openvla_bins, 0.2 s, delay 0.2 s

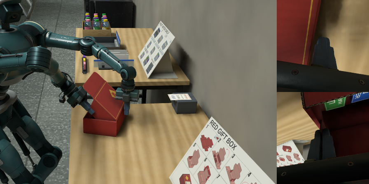R -216 89 1712, 69 70 18, 18 -41 89, 2. L -58 102 1841, -5 92 40, 99 11 -13, 0. Base. Camera 1682, 4 -91 -41

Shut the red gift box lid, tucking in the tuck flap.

128 128 128 128 128 128 0 127 129 129 128 128 128 0 128 128 128
